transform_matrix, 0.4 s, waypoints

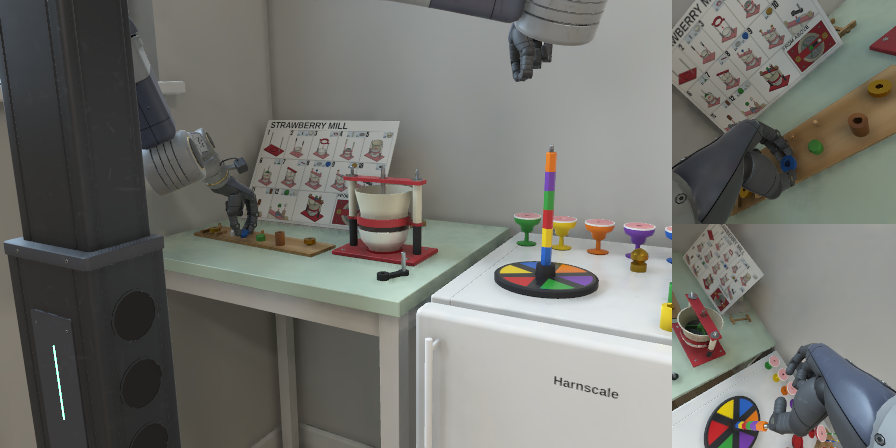R 544 -340 1205, 0 0 -100, 91 43 0, 21, tips 16 22 106, 17 72 108, 6 43 74, -10 40 66, -21 39 60. L 516 302 881, 0 0 -100, -100 2 0, 18, tips 16 -30 124, 24 -63 125, 6 -62 125, -10 -40 63, -21 -40 57. Base. Camera -564 -655 1218, 82 53 -23, 53 -85 -3
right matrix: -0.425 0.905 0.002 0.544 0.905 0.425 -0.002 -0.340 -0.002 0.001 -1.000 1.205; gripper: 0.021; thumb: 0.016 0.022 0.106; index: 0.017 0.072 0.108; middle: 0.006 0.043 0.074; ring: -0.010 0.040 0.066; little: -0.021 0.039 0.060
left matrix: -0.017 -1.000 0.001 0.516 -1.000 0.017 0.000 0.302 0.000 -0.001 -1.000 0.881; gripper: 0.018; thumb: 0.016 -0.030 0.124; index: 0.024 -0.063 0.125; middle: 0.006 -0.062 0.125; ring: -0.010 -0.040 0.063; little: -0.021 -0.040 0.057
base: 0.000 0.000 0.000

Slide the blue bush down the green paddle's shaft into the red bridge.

right matrix: -0.424 0.906 0.002 0.544 0.906 0.424 -0.001 -0.340 -0.002 0.002 -1.000 1.205; gripper: 0.022; index: 0.017 0.073 0.108; middle: 0.006 0.044 0.074; little: -0.021 0.039 0.059
left matrix: -0.018 -1.000 0.001 0.516 -1.000 0.018 0.000 0.297 0.000 -0.001 -1.000 0.927; gripper: 0.003; thumb: 0.016 -0.041 0.121; index: 0.023 -0.055 0.123; middle: 0.006 -0.055 0.123; ring: -0.010 -0.040 0.059; little: -0.021 -0.040 0.054
